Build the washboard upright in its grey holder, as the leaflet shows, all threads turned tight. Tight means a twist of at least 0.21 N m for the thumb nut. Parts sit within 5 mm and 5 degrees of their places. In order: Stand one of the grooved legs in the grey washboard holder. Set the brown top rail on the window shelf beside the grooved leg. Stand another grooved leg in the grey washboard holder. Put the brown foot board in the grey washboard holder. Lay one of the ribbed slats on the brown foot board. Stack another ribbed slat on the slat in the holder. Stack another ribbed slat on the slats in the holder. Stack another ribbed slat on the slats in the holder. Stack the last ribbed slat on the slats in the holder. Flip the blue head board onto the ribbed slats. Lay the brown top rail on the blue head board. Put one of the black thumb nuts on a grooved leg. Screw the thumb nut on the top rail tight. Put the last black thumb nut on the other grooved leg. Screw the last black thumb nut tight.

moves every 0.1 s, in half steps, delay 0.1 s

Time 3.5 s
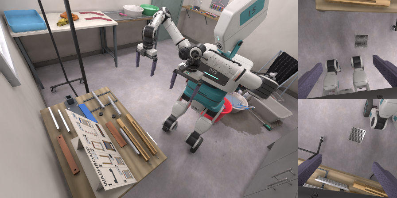C546 R510645460500600500575500434128e535572531 L565638400500600500425500566128e627580359

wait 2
R498500502
R497500504498504500500
R495500509496506499500
R495502511496506497500
R494504513496508497500
R492506513494510497500
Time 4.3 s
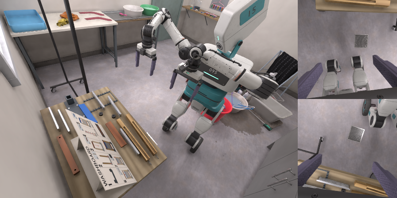C546 R509645461501600497573497432128e535574533 L565638400500600500425500566128e627580359

R492506515494510497500
R492508515493512495500e503530526
R494512513491512495500e499538526
R495516511491512493500e499542526
R497518508491510491500e497544523
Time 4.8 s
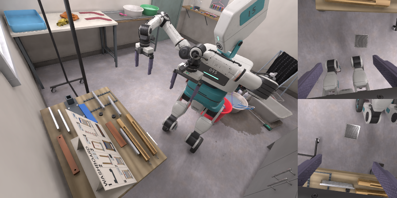C546 R507647465505599490565489425128e536582540 L565638400500600500425500566128e627580359

R499520504491508491500e495548521
R500522500491508491500e492552517
R503524494491506489500e489552511
R506524485491504489500e484554504
R507524479491502489500e482556500
